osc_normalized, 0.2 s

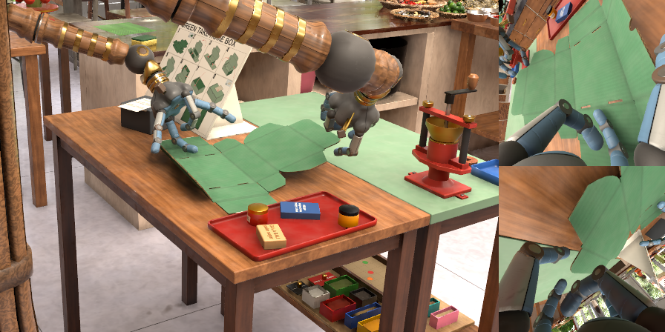R 857 -158 96, 22 61 -76, 30 70 65, 85, tips 0 -45 179, -26 0 113, 0 60 179, -60 0 179. L 662 133 56, 10 -77 -63, -99 -7 -8, 195, tips 0 151 152, -26 0 114, 0 -139 161, -45 2 177. Base. Camera -631 -1225 724, 69 63 -37, 68 -73 4

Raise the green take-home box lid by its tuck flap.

[0.018, 0.002, -0.006, 0.005, -0.017, 0.014, 0.13, 0.000, 0.000, 0.000, 0.000, 0.000, 0.000, 0.000, 0.000, 0.000, 0.000, 0.000, 0.000, 0.004, 0.002, -0.011, 0.000, 0.000, 0.000, -1.00, 0.000, 0.000, 0.000, 0.000, 0.000, 0.000, 0.000, 0.000, 0.000, -0.017, -0.019, 0.004, 0.000, 0.000, 0.000]
